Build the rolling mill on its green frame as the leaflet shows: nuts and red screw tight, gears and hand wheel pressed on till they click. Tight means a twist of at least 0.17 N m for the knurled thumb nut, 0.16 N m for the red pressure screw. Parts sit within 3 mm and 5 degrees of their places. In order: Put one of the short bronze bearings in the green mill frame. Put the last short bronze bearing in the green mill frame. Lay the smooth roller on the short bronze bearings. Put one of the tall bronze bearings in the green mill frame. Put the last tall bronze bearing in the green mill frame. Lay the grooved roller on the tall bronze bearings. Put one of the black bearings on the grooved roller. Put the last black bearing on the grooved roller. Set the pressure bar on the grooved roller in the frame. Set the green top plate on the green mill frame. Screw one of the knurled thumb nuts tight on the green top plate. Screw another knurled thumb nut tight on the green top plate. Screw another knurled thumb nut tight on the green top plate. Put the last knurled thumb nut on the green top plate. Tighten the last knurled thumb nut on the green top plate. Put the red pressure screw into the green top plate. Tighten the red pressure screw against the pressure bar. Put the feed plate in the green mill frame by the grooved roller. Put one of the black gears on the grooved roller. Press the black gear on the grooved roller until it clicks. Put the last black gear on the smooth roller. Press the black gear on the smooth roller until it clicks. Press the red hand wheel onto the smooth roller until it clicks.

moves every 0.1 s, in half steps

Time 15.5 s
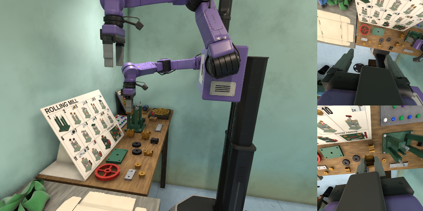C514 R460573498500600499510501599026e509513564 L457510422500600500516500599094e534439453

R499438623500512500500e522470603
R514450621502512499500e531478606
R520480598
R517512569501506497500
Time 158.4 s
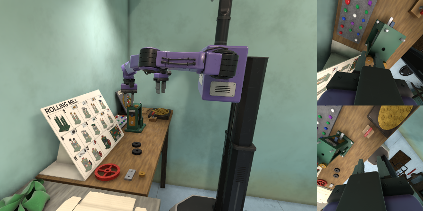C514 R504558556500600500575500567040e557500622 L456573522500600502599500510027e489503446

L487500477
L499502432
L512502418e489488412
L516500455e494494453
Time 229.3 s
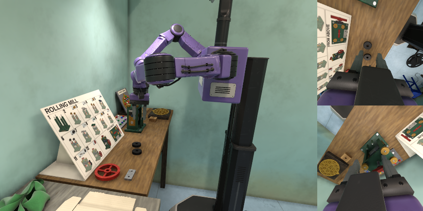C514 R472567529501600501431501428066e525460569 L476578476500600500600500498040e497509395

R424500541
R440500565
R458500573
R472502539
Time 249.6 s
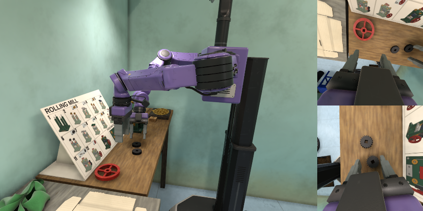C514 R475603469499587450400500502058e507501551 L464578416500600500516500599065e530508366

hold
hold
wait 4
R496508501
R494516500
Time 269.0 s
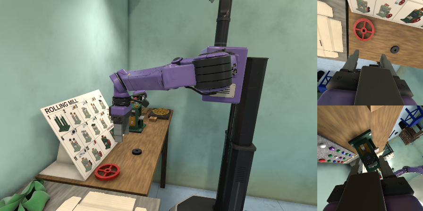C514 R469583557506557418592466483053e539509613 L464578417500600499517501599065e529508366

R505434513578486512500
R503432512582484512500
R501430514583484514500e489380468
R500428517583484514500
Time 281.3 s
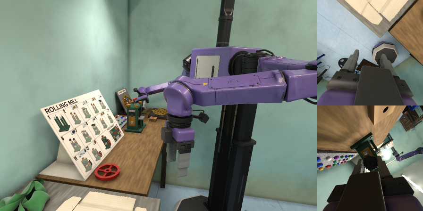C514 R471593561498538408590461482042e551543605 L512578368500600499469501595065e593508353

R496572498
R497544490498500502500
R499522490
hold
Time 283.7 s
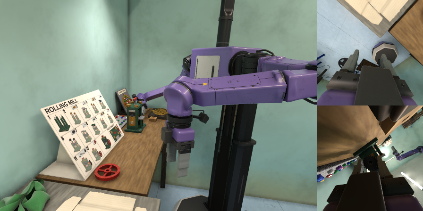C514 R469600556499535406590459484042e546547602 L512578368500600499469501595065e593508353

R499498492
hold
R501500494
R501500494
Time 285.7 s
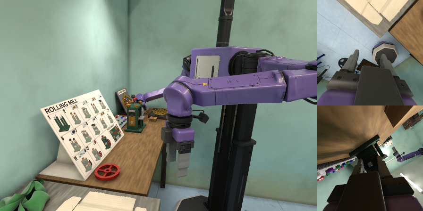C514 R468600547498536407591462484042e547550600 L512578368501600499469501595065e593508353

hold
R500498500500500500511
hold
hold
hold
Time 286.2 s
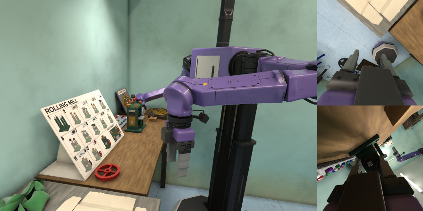C514 R467599547498536407591462484053e547550600 L512578368500600500469501595065e593508353

R502502504
R503502512
R504500520
R504500524
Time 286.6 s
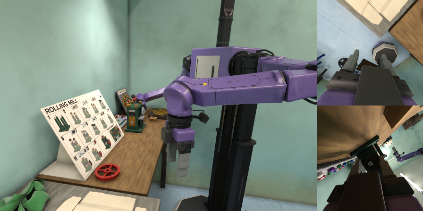C514 R468599549498536407591462484053e547549601 L512578368500600500469501595065e593508353

R504500522
R503500514
hold
hold
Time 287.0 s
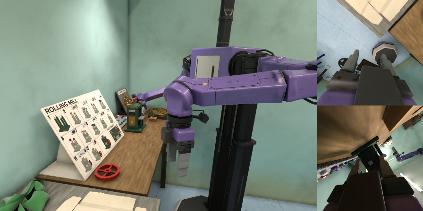C514 R468599551498536407591462484053e547549601 L512578368500600499469501595065e593508353

R502504498500500500466
R505510492
R505512490
hold
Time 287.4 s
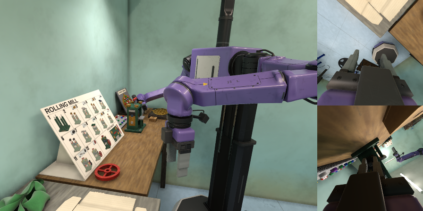C514 R469601551498536407591462484019e547549601 L512578368500600499469501595065e593508353

hold
R500502498
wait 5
R500500498
R500500496
R499500494
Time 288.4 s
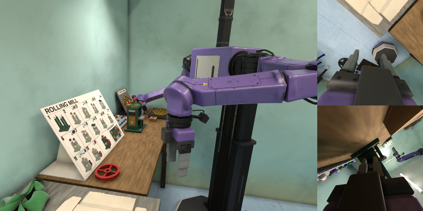C514 R469601550498536407591462484019e547549601 L512578368500600500469501595065e593508353

R499500492
R497498490
R497498488
R497498486
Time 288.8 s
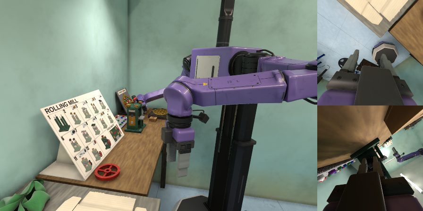C514 R468601549498536407591462484019e547550600 L512578368500600499469501595065e593508353

R498500484e501512490
R498500480
R496498476
R497498470
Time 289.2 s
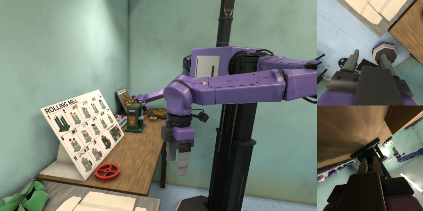C514 R468601549498536407591462483019e548551600 L512577369500600499469501595065e593508353

R495498465 L501504494
R496498461
R500498496 L499504494 B500500500
hold
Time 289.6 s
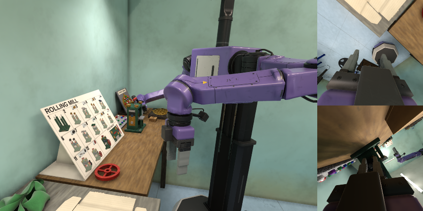C514 R468601548498535407591462483019e548551599 L512577369500600499470501595065e593508353

hold
hold
R501500494
hold
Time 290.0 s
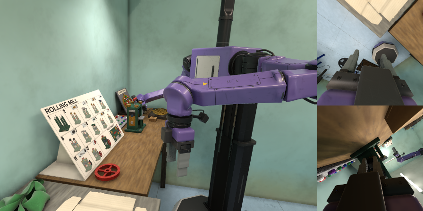C514 R468601548498536407591462484019e547551599 L512578368500600499469501595065e593508353

R501500494
R502500498
R504500502
R502500504
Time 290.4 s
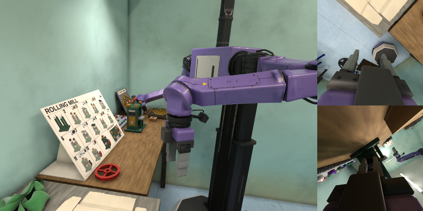C514 R469601548498536407591462484019e548551600 L512578368500600499469501595065e593508353

R501500508
hold
hold
hold
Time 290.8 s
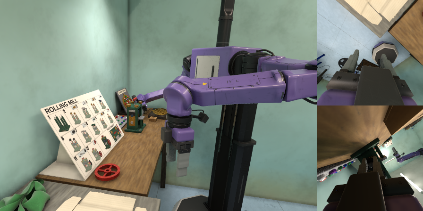C514 R469601549498536407591462484019e548551600 L512578368500600499469501595065e593508353

hold
R500500500500500500536
hold
hold
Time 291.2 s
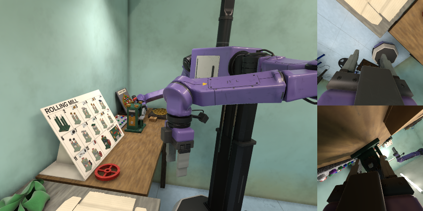C514 R469601550498536407591462483055e548550600 L512578368500600500469501595065e593508353

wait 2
R499496494
R495494489500498500500
R493492485
R494490483500498498500
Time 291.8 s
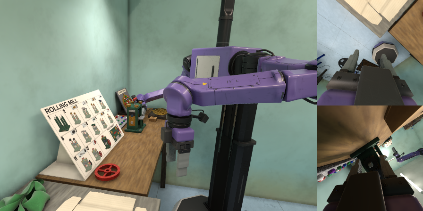C514 R468601548498536407591462484055e547551600 L512578368500600499469501595065e593508353

R495492487
R497494492
hold
hold
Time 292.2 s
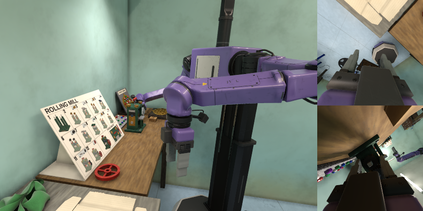C514 R468600547499536407591461484055e547551600 L512578368500600500469501595065e593508353

hold
R500500500500500500460
R500500500500500500460
R500500500500500500460
R500500500500500500490
R500500500500500500490
R500500500500500500490
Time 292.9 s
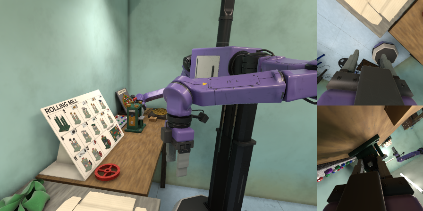C514 R467600547499536407591461485042e547551600 L512578368500600500469501595065e593508353

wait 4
R500500502
R502500504
R501500506
R501500508
hold
hold
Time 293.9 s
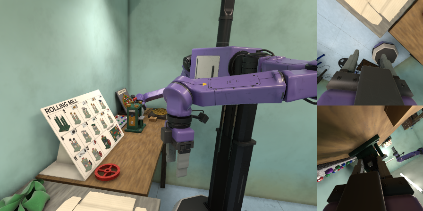C514 R467600547499536407591461485042e547551600 L512578368500600500469501595065e593508353

hold
R500500502500500500511
hold
R503500514
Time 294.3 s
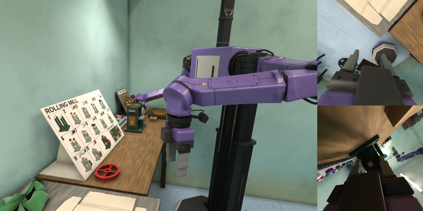C514 R468600547499536407591461485053e547551600 L512578368500600500469501595065e593508353

R505494531
R510474547
R511450555
R510418545
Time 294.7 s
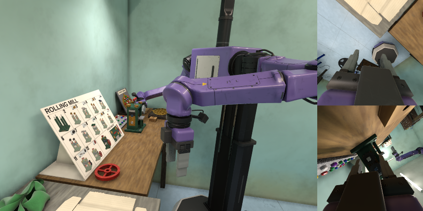C514 R468597553499536407591462484053e548548602 L511578368500600500469501595065e593508353

R506396527
R503398510
R502416502
R500448498
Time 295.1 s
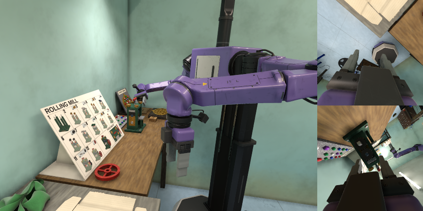C514 R469581557499536407591462484053e551542606 L512578368500600500469501595065e593508353

hold
L500500500
R500496500
hold
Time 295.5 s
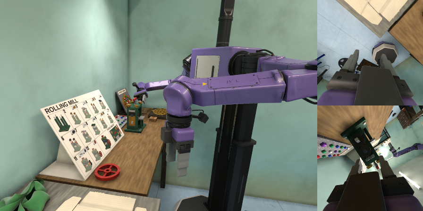C514 R469578557499536407591461484053e552542606 L512578368500600499469501595065e593508353

hold
hold
R500500502504498502500
R495498506513494509500
R489492511528486521500
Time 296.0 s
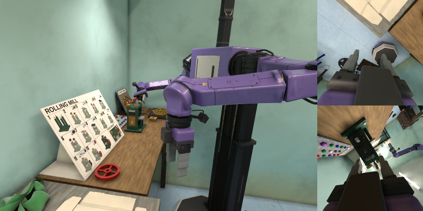C514 R469578557500537407592463485053e551541606 L512578368500600499469501595065e593508353

R480486518545476532500
R470478521560464546500
R456470518575450557500e447410533
R443458509584436570500e431394530
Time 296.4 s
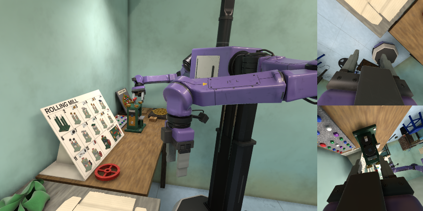C514 R465576560503562422599487493053e547532610 L512578368500600499469501595065e593508353

R429446489591420579500e418382522
R417434460594404587500e401380507
R413426423592390591500e386382491
R415418379585378595500
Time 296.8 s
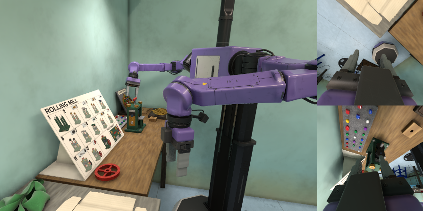C514 R453567556495592461588523542053e532514613 L512578368500600499469501595065e593508353

R429418337578368592500e372402454
R453420299566364589500e375418438
R484428271554366584500e380438426
R517436259541370576500e391452419
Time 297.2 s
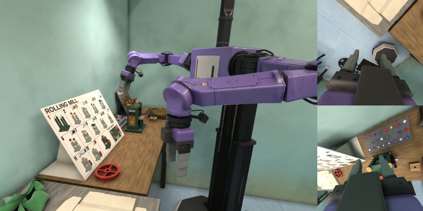C514 R444554529466593486523523595053e512499604 L512578368501600499469501595065e593508353

R546444265530380567500e405466421
R564452291519394558500e423480424
R571462326512414547500e438490434
R564472372505436535500e457498450
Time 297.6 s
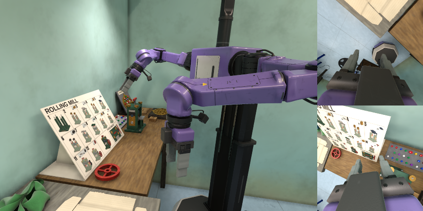C514 R452546495449581472459505591053e499495592 L512578368501600499469501595065e593508353

R546482418502458522500e473500467
R524490458
R510496483
hold
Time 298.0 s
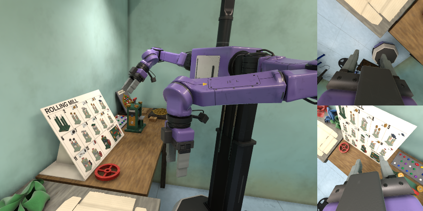C514 R457544484447577464443500582053e495495587 L512578368500600499469501595065e593508353

hold
hold
R499510486
R497522468500500500497
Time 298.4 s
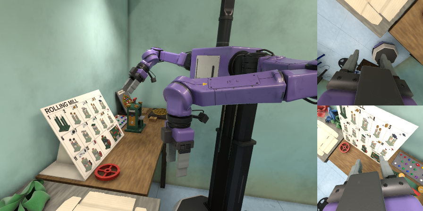C514 R457545483447577463443500582052e495495587 L512578368500600499469501595065e593508353

R494542439
R490558415
R488572394e440520394
R489578386500500500496e443528382
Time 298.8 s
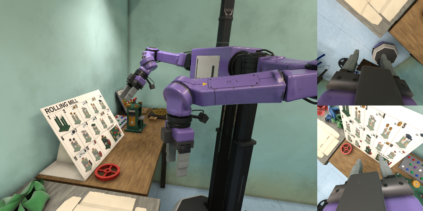C514 R456553470447577464443500582046e487495575 L512578368500600499469501595065e593508353

R489580382e450540373
R491580381
R491580381
R489582380498500500496
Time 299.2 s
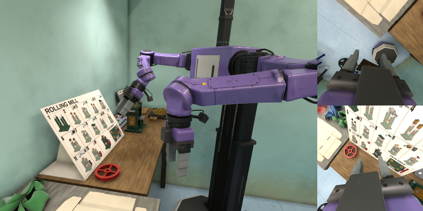C514 R454564454447577464443499582046e480501555 L512578368500600499469501595065e593507353

R489580380
R489580380e502558376
R489580382e512562377
R489580382498498502496e522568378
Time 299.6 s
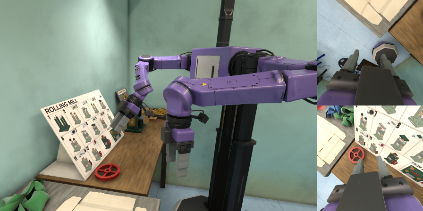C514 R452579433447577464444500583038e480510535 L512578368500600499469501595065e593508353

R489578382e533570381
R491580383
R491580387
R492582397
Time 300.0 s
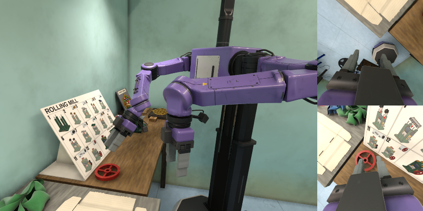C514 R450592415447577464443500582038e486520516 L512578368500600499469501595065e593508353

R493574425
R496564455500500500497
R498544480
hold
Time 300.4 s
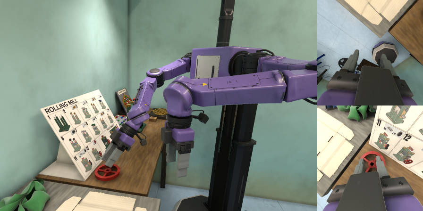C514 R450601407447577464443500582035e495528504 L512578368500600500469501595065e593508353

hold
hold
hold
hold
hold
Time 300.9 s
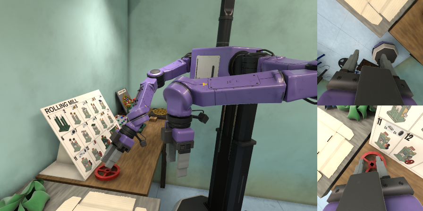C514 R450602407447577464443500582035e495529503 L512578368500600500469501595065e593508353

R500514502
R498528502498498502500
R498540502
R496540502
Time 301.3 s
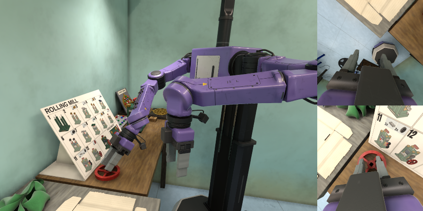C514 R449605407447576463443500582035e497530503 L512578368500600500469501595065e593508353

R498530502
R498518502500500500500
hold
R502502500
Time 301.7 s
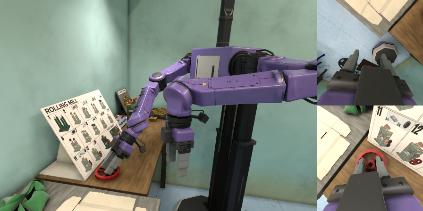C514 R449609408447576463442500582035e498533502 L512578368500600500469501595065e593508353

hold
R500500500500500500479
hold
R500500500
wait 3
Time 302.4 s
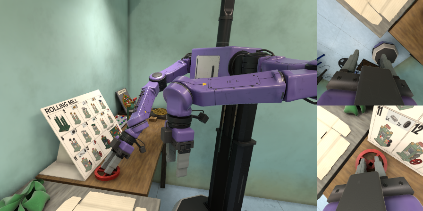C514 R449609408447576463442500582028e499533502 L512578368500600500469501595065e593508353

R500480502
R501458510500504500500
R502436538506514497500e456456542
R507424577513530491500
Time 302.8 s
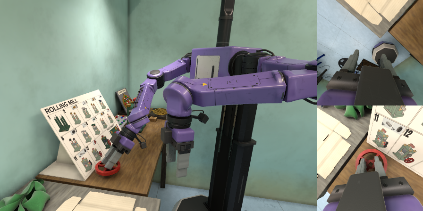C514 R449603410447577465445500584028e495530504 L512578368500600500469500595065e593508353

R509422611517544486500
R513422634522554482500
R516426646524560478500
R518428650526562476500
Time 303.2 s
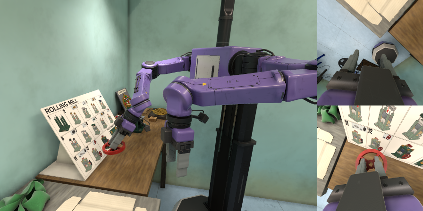C514 R451591430448584488470494595028e486518514 L512578368500600500469501595065e593508353

R520430653528564477500e471430551
R520430653528564477500
R522428653528564477500
R524426653528564477500
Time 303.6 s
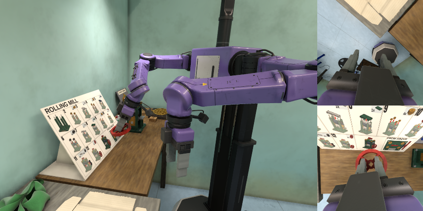C514 R454580453459590516501483598028e482507523 L512578368500600500469501595065e593508353

R526426651526564476500
R526424649524564476500
R528424645519562474500
R529424643515560471500e497456594
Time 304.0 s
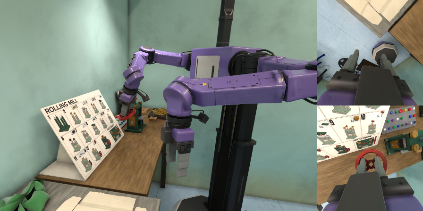C514 R458569476480591537530470591028e480497534 L512578368500600500469500595065e593508353

R529426641509560469500
R529426639503562468500
R529424637499562468500
R531424636497564466500
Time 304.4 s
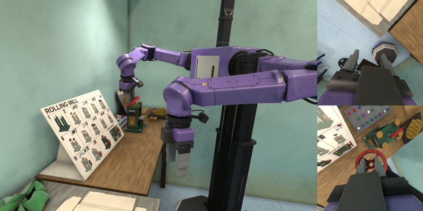C514 R462559495504591541549463579028e481492552 L512578368500600500469501595065e593508353

R531424634497564466500
R530424631495564463500
R530422631495564465500
R528424631493564465500
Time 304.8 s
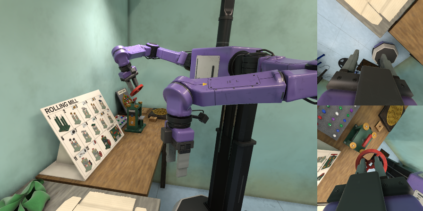C514 R467546518536588530567453557028e487489572 L512578368500600500469501595065e593508353

R528434631491566465500
R528450631489568465500
R524490623483572464500
R521534613477574468500
